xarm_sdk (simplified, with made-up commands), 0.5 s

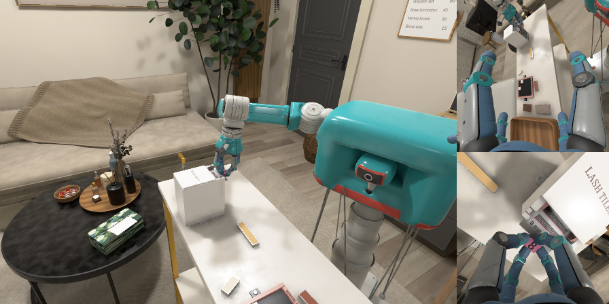R 455 -351 140, 14 -6 -99, -29 -96 2, 18, tips 0 -16 122, 11 0 123, 0 16 123, -13 0 123. L 389 194 350, 16 -77 -61, -98 -17 -5, 126, tips 0 73 123, 73 0 123, 0 -73 123, -73 0 123. Base. Camera 964 146 599, -64 -60 -48, -69 72 1
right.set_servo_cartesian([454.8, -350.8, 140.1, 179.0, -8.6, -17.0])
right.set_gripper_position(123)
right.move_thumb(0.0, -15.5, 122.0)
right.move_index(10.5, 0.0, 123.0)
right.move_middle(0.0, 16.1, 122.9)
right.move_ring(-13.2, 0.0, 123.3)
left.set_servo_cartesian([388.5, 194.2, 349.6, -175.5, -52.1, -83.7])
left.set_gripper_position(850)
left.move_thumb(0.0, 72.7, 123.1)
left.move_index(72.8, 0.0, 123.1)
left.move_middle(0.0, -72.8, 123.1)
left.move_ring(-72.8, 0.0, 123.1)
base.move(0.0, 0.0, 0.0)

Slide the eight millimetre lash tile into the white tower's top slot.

right.set_servo_cartesian([457.8, -351.2, 140.1, 179.0, -8.7, -16.9])
right.set_gripper_position(222)
right.move_thumb(0.0, -24.8, 122.2)
right.move_index(25.0, 0.0, 122.2)
right.move_middle(0.0, 24.8, 122.1)
right.move_ring(-25.7, 0.0, 122.6)
left.set_servo_cartesian([388.5, 194.7, 349.1, -175.4, -52.2, -83.8])
base.move(-0.1, 0.0, 0.0)
